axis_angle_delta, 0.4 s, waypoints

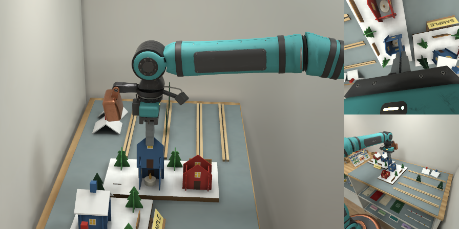R 669 -196 174, 0 0 -100, 26 97 0, 2. Base. Camera 916 1109 893, -21 -88 -44, -98 22 2

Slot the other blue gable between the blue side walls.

position: 0.1 0.0 -1.2; rotation: 0.25 -0.58 -0.78 0.1; gripper: 0.0
base: 0.0 0.0 0.0
